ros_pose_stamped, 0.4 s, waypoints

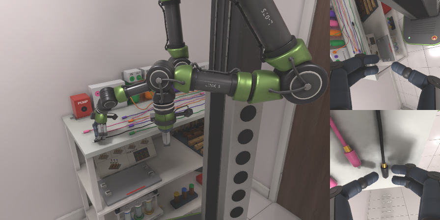R 429 -275 16, 25 13 -96, -34 94 4, 22, tips 0 -20 129, 12 19 130, -12 19 130. L 171 92 208, -14 -62 -77, 11 76 -64, 21, tips 0 20 130, 12 -18 131, -12 -18 131. Base. Camera 322 772 591, -20 -89 -40, -97 24 -4
right_pose: {position: {x: 0.4290, y: -0.2747, z: 0.0161}, orientation: {x: -0.170, y: 0.975, z: 0.042, w: 0.135}}
right_gripper: {position: 0.0218}
right_thumb: {thumb_x: 0.0000, thumb_y: -0.0199, thumb_z: 0.1293}
right_index: {index_x: 0.0115, index_y: 0.0191, index_z: 0.1302}
right_middle: {middle_x: -0.0115, middle_y: 0.0189, middle_z: 0.1303}
left_pose: {position: {x: 0.1707, y: 0.0917, z: 0.2083}, orientation: {x: -0.074, y: -0.938, z: 0.337, w: 0.045}}
left_gripper: {position: 0.0212}
left_thumb: {thumb_x: 0.0000, thumb_y: 0.0199, thumb_z: 0.1297}
left_index: {index_x: 0.0115, index_y: -0.0183, index_z: 0.1307}
left_middle: {middle_x: -0.0115, middle_y: -0.0183, middle_z: 0.1307}
base: {forward: 0.0000, left: 0.0000, turn_left: 0.000}

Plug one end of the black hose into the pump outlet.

right_pose: {position: {x: 0.4288, y: -0.2748, z: 0.0011}, orientation: {x: -0.171, y: 0.975, z: 0.042, w: 0.135}}
right_gripper: {position: 0.0228}
right_thumb: {thumb_x: 0.0000, thumb_y: -0.0204, thumb_z: 0.1293}
right_index: {index_x: 0.0115, index_y: 0.0198, index_z: 0.1302}
right_middle: {middle_x: -0.0115, middle_y: 0.0186, middle_z: 0.1305}
left_pose: {position: {x: 0.1707, y: 0.0914, z: 0.2083}, orientation: {x: -0.074, y: -0.939, z: 0.333, w: 0.045}}
left_gripper: {position: 0.0211}
left_thumb: {thumb_x: 0.0000, thumb_y: 0.0198, thumb_z: 0.1298}
left_index: {index_x: 0.0115, index_y: -0.0189, index_z: 0.1308}
left_middle: {middle_x: -0.0115, middle_y: -0.0189, middle_z: 0.1308}
base: {forward: 0.0001, left: -0.0003, turn_left: 0.000}
